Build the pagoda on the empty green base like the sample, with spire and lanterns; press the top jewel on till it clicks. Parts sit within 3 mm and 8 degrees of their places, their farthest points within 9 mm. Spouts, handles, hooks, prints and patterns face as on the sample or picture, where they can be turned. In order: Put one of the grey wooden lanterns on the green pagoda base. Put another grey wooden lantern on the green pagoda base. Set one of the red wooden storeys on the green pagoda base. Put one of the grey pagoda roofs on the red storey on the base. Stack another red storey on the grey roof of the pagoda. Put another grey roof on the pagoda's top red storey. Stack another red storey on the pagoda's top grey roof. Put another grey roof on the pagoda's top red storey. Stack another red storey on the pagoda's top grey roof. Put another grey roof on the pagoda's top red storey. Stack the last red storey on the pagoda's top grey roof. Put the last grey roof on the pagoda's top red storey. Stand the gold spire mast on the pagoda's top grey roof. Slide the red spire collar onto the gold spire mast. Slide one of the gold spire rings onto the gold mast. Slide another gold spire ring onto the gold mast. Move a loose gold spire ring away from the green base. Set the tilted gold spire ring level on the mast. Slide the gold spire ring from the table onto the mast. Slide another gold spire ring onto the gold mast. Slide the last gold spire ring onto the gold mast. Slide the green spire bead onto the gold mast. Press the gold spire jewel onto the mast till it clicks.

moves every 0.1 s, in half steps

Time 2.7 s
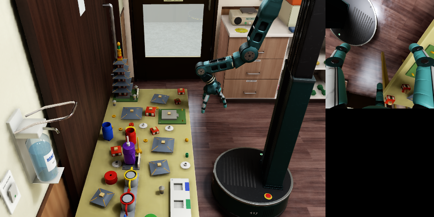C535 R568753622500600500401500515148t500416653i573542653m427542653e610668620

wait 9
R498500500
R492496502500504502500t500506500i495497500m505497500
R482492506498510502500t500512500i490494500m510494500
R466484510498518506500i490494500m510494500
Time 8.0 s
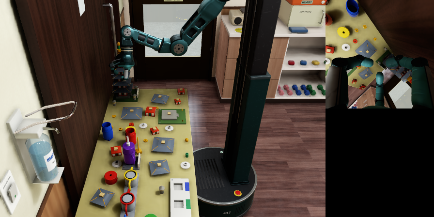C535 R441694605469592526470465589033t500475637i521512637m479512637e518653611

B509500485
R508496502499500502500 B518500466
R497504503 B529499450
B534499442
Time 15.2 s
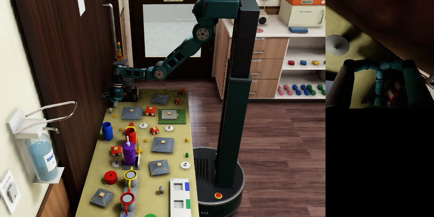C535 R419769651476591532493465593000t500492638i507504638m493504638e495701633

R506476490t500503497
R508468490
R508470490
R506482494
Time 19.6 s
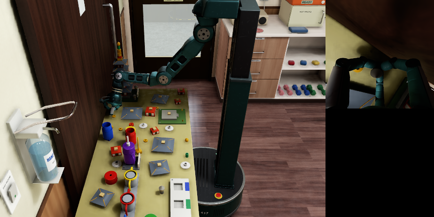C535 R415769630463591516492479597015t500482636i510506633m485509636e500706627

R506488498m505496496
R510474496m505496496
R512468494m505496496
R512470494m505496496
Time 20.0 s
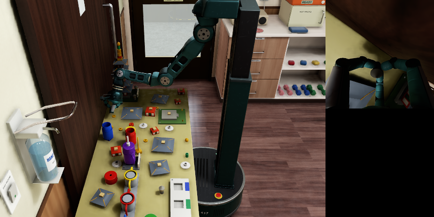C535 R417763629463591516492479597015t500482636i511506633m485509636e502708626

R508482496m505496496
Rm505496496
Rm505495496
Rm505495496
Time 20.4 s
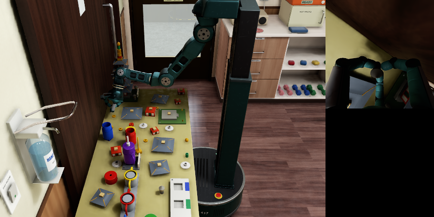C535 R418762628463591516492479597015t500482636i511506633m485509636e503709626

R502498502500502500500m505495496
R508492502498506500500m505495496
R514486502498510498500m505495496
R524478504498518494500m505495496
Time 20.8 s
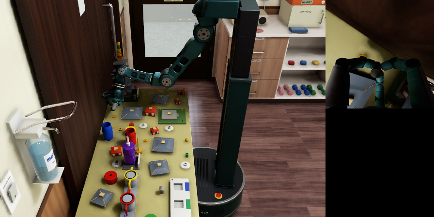C535 R420760629465592518497480598015t500482636i511506633m485509636e504709626

R532470506496524492500m505495496
R536462509494530492500t500504498m505495496
R536458509494534490500m504495496
R536456509492534488500i499500500m505495496
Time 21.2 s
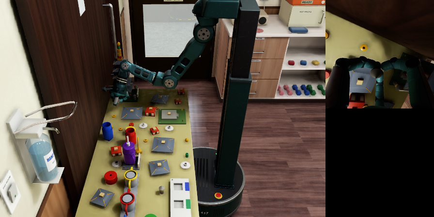C535 R428751631476595520519484597015t500482636i511506633m485509636e508712625

R534456508492534490500m504495496
R534458508492532492500m505495496
R532462506494528492500m504495496
R524470504496522494500i501500500m504495496
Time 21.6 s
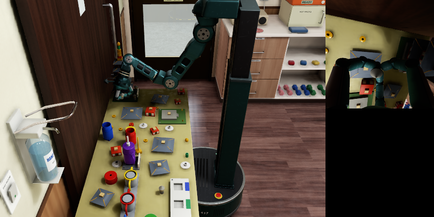C535 R434744632485597519537487592015t500482636i510506633m485509636e509712626

R514480504496514498500m504495496
R506490502498506500500m504495496
Rm504495496
R500500500m504495496
Rm504495497
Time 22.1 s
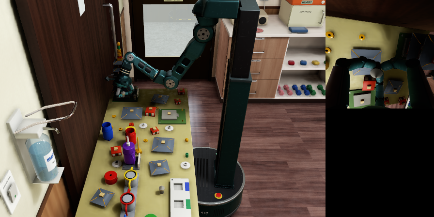C535 R437741632487597519543488590016t500482636i511506633m485509636e510712626

Rm504495497
Rm504495497 B495500501
Rm504495496 B486500501
Rm504495496 B476500503
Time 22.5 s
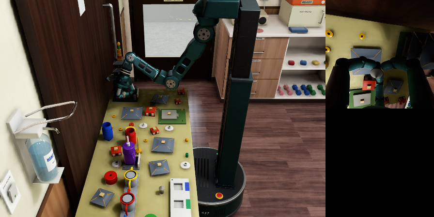C535 R437741632487597519543488590016t500482636i511506633m485509636e512712626

Rm504495496 B467500504
Rm504495497 B458500506
Rm504495497 B450500507
Rm504495497 B443499507
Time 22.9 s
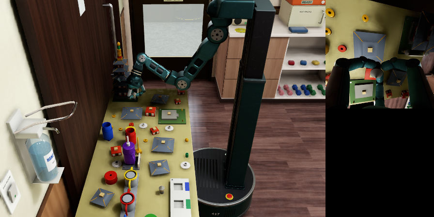C535 R453741629487597519542488590016t500482636i511506633m485509636e529712623

Rm504495496 B438499507
Rm504495496 B435499505
Rm504495496 B432500504
R500500500m504495497 B431500505
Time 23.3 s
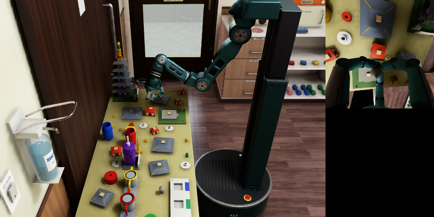C535 R484741623486597519540488591016t500482636i511506633m485509636e557712619

Rm504495497 B432499507
Rm504495497 B434499507
Rm504495496 B437500504
Rm504495496 B442500503
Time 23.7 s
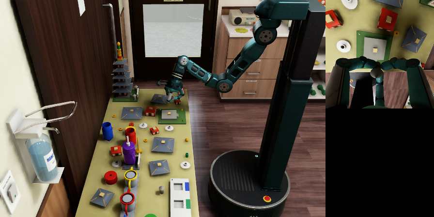C535 R512741618486597518539488592016t500482636i511506633m485509636e585712616

Rm504495496 B448500505
Rm504495497 B456500505
Rm504495497 B464500504
Rm504495497 B473500503
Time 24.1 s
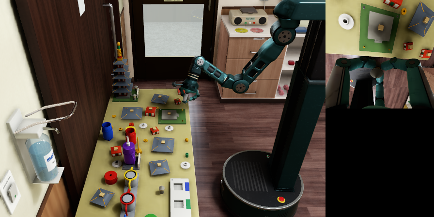C535 R532741615485597518537488592016t500482636i511506633m485509636e605713613

Rm504494497 B483500502
Rm504494496 B493500501
R496502500500500498500m504494496
Rm504494496
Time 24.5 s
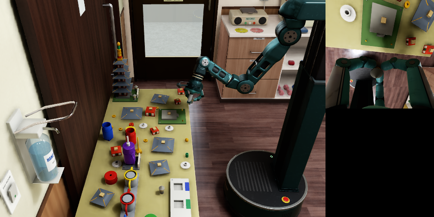C535 R537741614486597518537488592016t500482636i511506633m485509636e610712613

R498502500t500504497m504494496
Rm504494496
Rm504494496
Rm504494497
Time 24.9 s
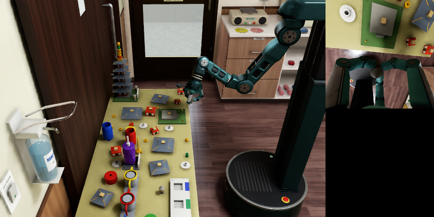C535 R536741614486597518537488592016t500482636i511506633m485509636e609712613

Rm504494497
Rm504494497
Rm504494497
R500500500m504494496
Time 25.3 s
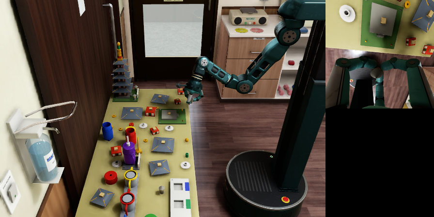C535 R536741614486597518537488592016t500482636i511506633m485509636e609712613

R496506496498504500500m504494496
R489512493496510498500m504494496
R483520489494518496500m504494496
R479526484492524493500m504494496
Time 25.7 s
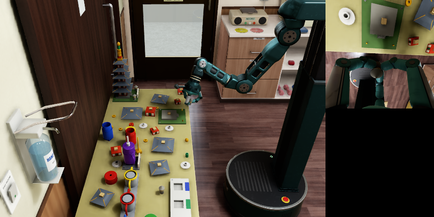C535 R534744613489598517544490589016t500482636i511506633m485509636e608712612

R477530484489530493500m504494496
R475532482487532493500m504494497
R475536482484534495500t500505497i499499499m505493495
R477540484486534497500i498499498m506492494
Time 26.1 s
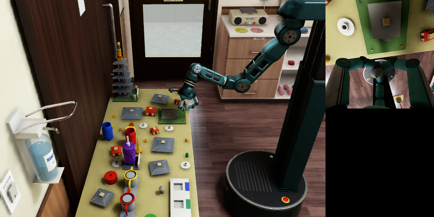C535 R530750609497599510560494580016t500482636i511506633m485509636e605710612

R481542488488532497500t500507496i496498497m507492493
R485540491490530497500i496498497m508491492
R491534493492524499500t500508495i496498498m509490492
R496528496496514502500i498499499m508491492
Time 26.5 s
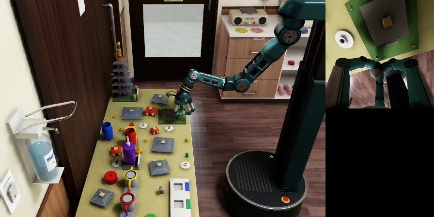C535 R526759606501600501578498562013t500482636i507504631m485509636e604709612

R500516500498506502500t500506496i501501501m506492494
Rm506492494
Rm506492494
R500500500t500505497i502501502m505493496
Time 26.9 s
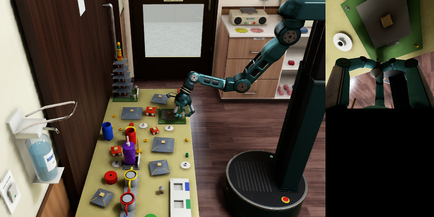C535 R526761606501600500580500560013t500482636i508505631m485509636e605710612

Rt500504498i503502502m503494497
R500506500m503494497
R500512500498500500500m503494497
R500516500m503494496
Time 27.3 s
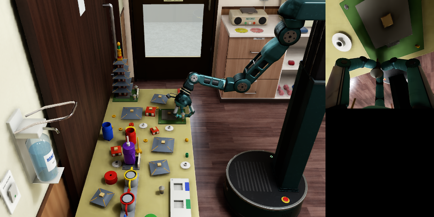C535 R526763606501600499580500560016t500482636i511506633m485509636e605710612

R498516500m503494496
R500514500t500504497m503494496
R500512500m503494497
R500514500m503494497
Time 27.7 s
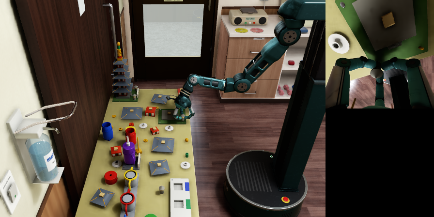C535 R526766606501600499580500560016t500482636i511506633m485509636e605710612

R500516500m504494497
R500514500m504494497
R500510500m504494497
R500506500m504494497
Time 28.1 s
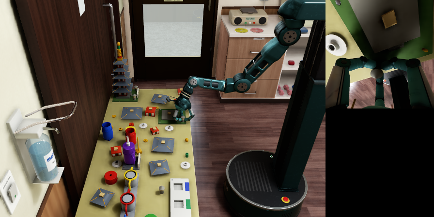C535 R526769606501600499580500560016t500482636i511506633m484509636e605710612

Ri499499500m504494496
Rt500505498i498499499m506493495
Rt500506497i497498498m507492494
Rt500505497m506493495
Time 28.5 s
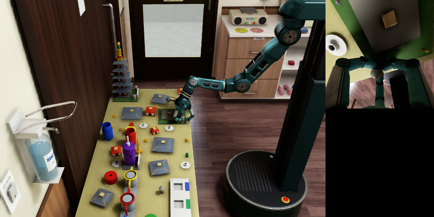C535 R526769606501600499580500560015t500482636i509505633m484509636e605710612

R500502500t500502499i500500499m502497498
R500500500t500499500i502501501m499500500
R500498500t500498500i503502502
Rt500497500i504502502m498501500
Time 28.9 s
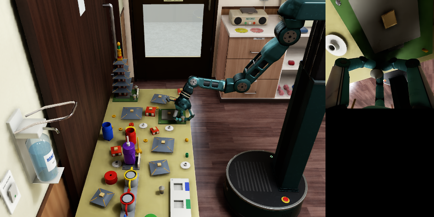C535 R525769606501600499580500560017t500481636i510506633m484509636e605710612

Rt500497500i504502501m497502500
Rt500495500i507504501m495503500
R500488500i508505502
R500476500
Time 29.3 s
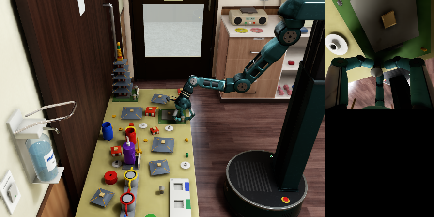C535 R526768606501600499580500560027t500476636i516509634m480512636e605710612

R500460500t500499501i505503502
R500450496500498498500
R502444480498490496500
R501444458496482494500
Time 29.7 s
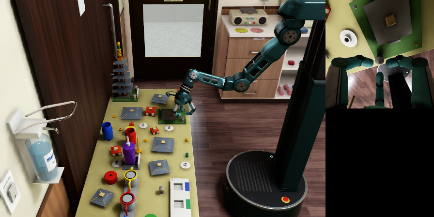C535 R526758604502600499578499562032t500475637i521512636m479512636e604709611

R503454434497478492500
R505464414499474490500
R506482404499472488500
R506496400499474488500
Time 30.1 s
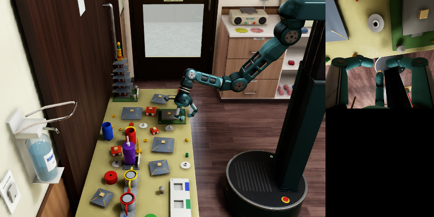C535 R527750587509600498565495576033t500475637i521512636m479512636e598705605

R508506400497474490500
R510512404497474490500
R511512411499476490500
R510508421501480492500
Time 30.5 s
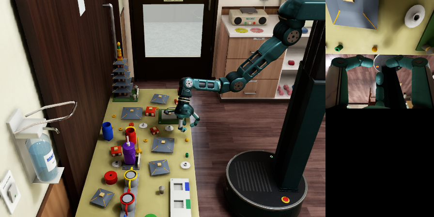C535 R530752565519598501547491588033t500475637i521512636m479512636e592699595

R509506442500484494500
R505504464498490496500
R503502482
hold
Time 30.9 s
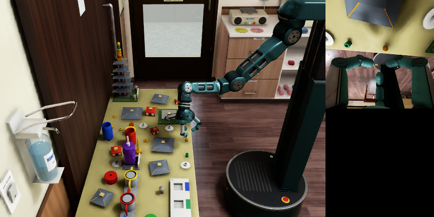C535 R531753557521598502541490591033t500475637i521512636m479512636e589695591

hold
hold
hold
B505500505
B514500513
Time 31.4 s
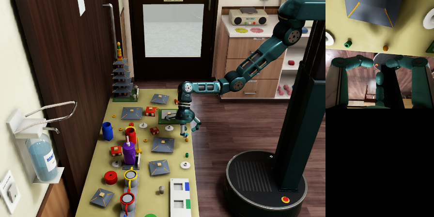C535 R531753557521598502541490591033t500475637i521512636m479512636e589695590

B526501524
R494504497 B536501534
B545502541
B553502548
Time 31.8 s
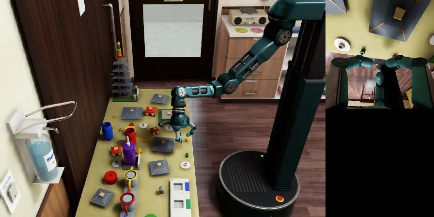C535 R523753547520598503534490594033t500475637i521512636m479512636e576695583

R500500498500498500500 B559503554
B564503559
R499502498 B566504562
B567504563
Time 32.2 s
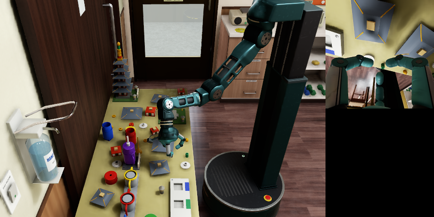C535 R507753518519598507514490598033t500475637i521512636m479512636e555695566

B566504561
B563503557
B559503553
B552503548
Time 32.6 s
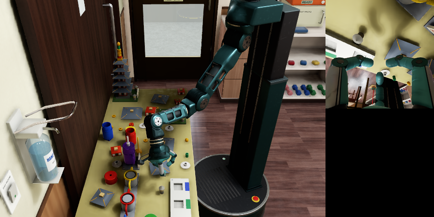C535 R498753493518598510499490599033t500475637i521512636m479512636e536695545

B544502541
B534502531
B524501521
R502496504 B513501511
